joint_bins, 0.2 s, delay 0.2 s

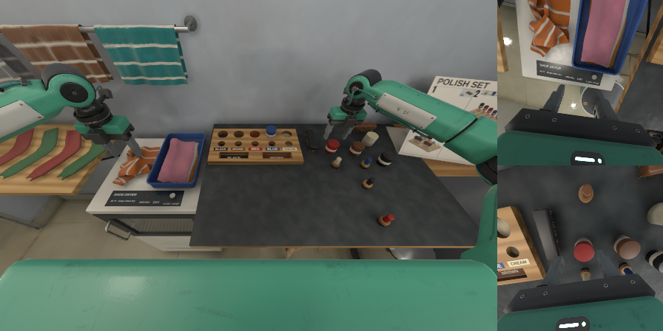R joints 81 53 -80 90 -96 93 -143, 638 -349 936, 0 0 -100, 1 -100 0, 64. L joints 93 73 -85 119 94 -97 46, 477 380 1009, 0 0 -100, 0 -100 0, 60. Torso joints 607. Base. Head 0 52. Camera 130 0 1391, 61 0 -79, 0 -100 0

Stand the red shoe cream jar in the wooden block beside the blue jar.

128 128 128 128 128 128 128 148 128 128 128 128 128 128 128 140 128 128 128 128 128 128
